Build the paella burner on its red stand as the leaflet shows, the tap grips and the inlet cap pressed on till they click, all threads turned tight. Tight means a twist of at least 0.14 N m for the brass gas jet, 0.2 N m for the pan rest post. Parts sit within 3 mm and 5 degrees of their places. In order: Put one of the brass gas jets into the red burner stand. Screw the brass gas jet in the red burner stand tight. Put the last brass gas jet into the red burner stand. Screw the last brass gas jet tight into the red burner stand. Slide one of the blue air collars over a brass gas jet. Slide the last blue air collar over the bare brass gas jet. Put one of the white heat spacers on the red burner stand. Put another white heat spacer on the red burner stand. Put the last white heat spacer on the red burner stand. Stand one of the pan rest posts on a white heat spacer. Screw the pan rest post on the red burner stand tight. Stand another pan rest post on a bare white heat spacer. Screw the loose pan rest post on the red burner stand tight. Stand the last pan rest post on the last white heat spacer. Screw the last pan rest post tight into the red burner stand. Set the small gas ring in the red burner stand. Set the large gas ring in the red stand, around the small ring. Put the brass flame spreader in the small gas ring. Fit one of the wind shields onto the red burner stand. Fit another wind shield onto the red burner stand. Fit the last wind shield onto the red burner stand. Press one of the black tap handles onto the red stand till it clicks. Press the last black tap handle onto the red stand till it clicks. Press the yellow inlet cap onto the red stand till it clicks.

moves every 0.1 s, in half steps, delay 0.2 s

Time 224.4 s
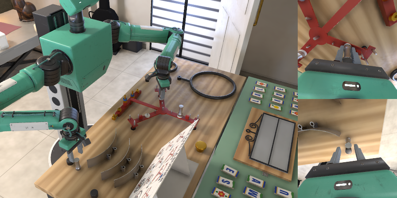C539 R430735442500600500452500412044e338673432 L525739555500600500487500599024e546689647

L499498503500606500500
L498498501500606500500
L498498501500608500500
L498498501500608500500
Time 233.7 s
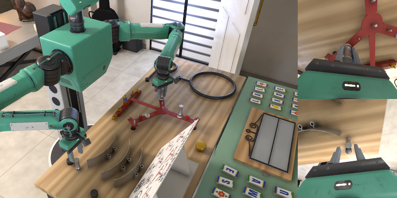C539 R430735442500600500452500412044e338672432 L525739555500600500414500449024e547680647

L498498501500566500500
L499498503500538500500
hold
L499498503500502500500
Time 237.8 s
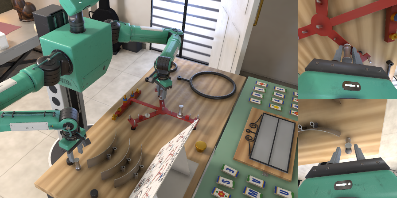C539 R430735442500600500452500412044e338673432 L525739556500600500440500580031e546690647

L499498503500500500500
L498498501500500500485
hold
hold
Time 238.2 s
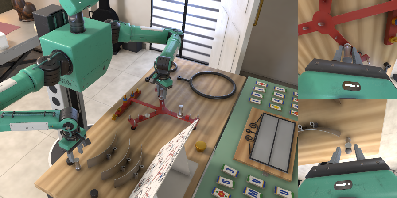C539 R430735442500600500452500412044e338673432 L525739555500600500437500578030e546690647

L499500503
L499500503500524500500e502490504
L499500503500568500500
L499500503500596500490
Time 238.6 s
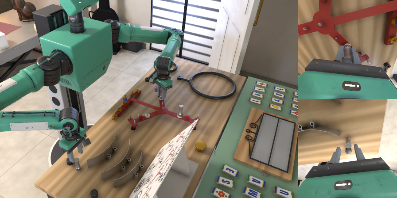C539 R430735442500600500452500412044e338673432 L525739555501600500439500579024e546690647

L499500503500604500500
L499500503500606500500
L499500503500604500500
L499500503500606500500e501490497
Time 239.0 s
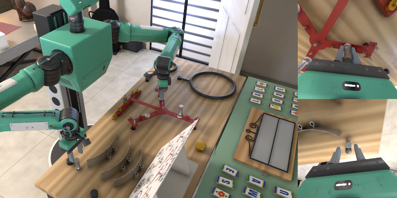C539 R430735442500600500452500412044e338673432 L525739555500600500506500600024e546688647

L498500501500604500500
L498500501500604500500
L498500501502606499500
L498500501502606499500e503490496
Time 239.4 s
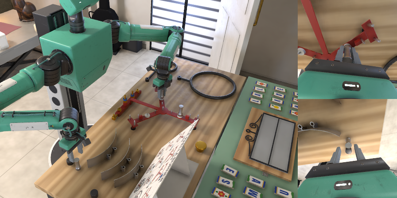C539 R430735442500600500452500412044e338673432 L525739556500600499582500557024e547686647

L498500501500606500500
L498500501500606500500
L498500501500604500500
L498500501500604500500e502490499
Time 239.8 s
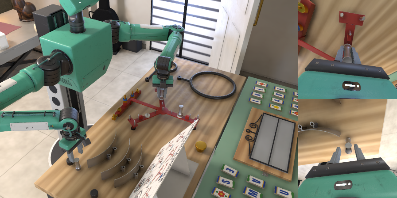C539 R430735442500600500452500412044e338673432 L525739556500600500599500489024e547685647

L498500501500606500500
L498500501500606500500
L496500502500606500500
L496500502500606500500
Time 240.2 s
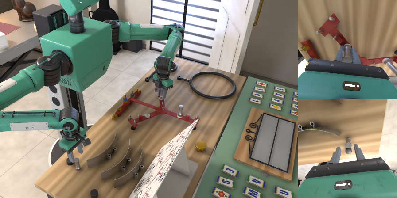C539 R430735442500600500452500412044e338673432 L525740556500600500560500420024e547683647

L496500502500606500500e501492502
L496500502500606500500
L496498502500606500500
L496498502501606502500
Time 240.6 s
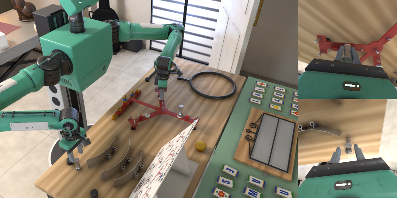C539 R430735442500600500452500412044e338673432 L525740555501600500474500403024e547681647

L496498502500606500500
L496498502500590500500e501494497
L498498501500566500500
L498500501500538500500
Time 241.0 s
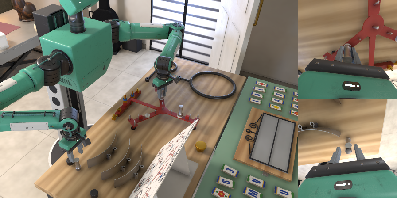C539 R430735442500600500452500412044e338673432 L525740556500600499419500442024e547681647

L498498501500516500500
hold
hold
L498498501500524500500
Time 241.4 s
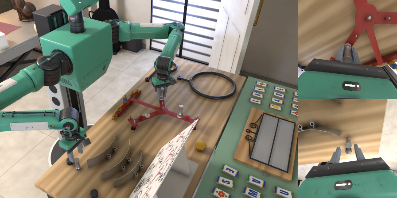C539 R430735442500600500452500412044e338673432 L525740556500600500407500463024e547680647

L498498501500548500500
L498500501500556500500
L498500501500552500500
L498500501500532500500
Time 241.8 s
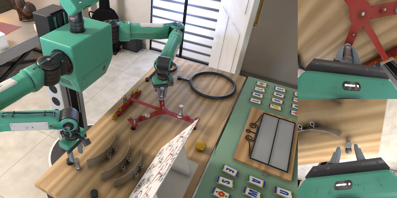C539 R430735442500600500452500412044e338673432 L525740556500600500401500485025e547680647

L498498501499512498500
hold
hold
L498498501498500501510
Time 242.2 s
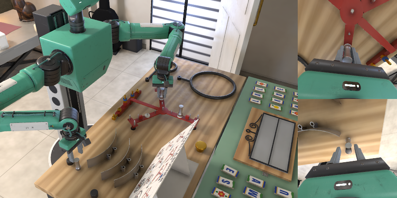C539 R430735442500600500452500412044e338673432 L525740555500600500400500504025e547680647

L498498501498500501508
L499500503500500500500
hold
hold
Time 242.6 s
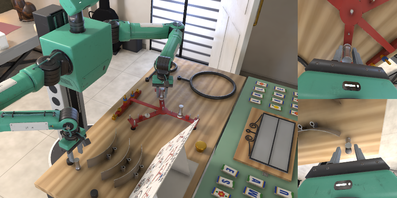C539 R430735442500600500452500412044e338673432 L525740555500600500400500504032e547680647

hold
R499520498 L499470503500474500500e501480497
R498542496 L499442503500444500500
R497550499 L498422501500424500500
R498552501 L498410505500412500500
